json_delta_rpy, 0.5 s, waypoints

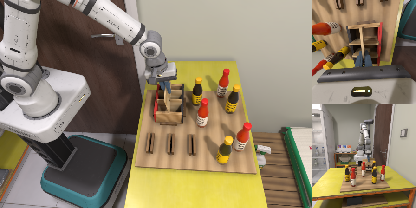R 570 190 969, 19 8 -98, -94 -26 -20, 4. Base. Camera 780 -364 1600, -28 58 -77, 93 35 -7

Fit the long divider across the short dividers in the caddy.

{"arm": {"position": {"x": -1.2, "y": -1.9, "z": -4.3}, "rotation": {"roll": -0.9, "pitch": -0.7, "yaw": 0.0}, "grip": 0.00}, "base": {"forward": -0.1, "left": 0.0, "turn_left": 0.0}}
